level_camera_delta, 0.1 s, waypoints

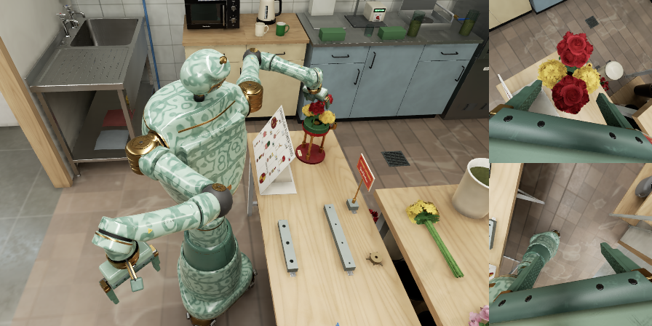R -256 805 393, 0 100 0, -70 0 -72, 110. L 381 931 1398, 31 87 38, 77 1 -64, 104. Base. Camera 2118, 1 70 72, 100 -2 0

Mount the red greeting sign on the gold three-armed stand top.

R500501500500500500500 L518472469503525511494 B500501500
